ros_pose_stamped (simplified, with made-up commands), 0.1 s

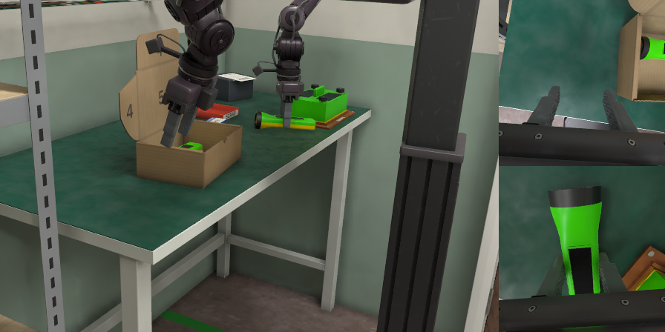R 315 -405 23, 0 0 -100, 46 -89 0, 41. L 335 226 145, 34 -8 -94, -1 -100 8, 56. Base. Camera -151 1157 458, 32 -89 -33, -93 -36 4
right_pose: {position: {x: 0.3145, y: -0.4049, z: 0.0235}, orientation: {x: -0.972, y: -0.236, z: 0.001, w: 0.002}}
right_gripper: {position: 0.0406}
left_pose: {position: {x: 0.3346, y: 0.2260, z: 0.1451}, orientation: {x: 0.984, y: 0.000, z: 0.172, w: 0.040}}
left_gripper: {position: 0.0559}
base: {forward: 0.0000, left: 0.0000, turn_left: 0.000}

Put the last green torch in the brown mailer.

right_pose: {position: {x: 0.3129, y: -0.4044, z: 0.0356}, orientation: {x: -0.972, y: -0.235, z: 0.001, w: 0.002}}
right_gripper: {position: 0.0357}
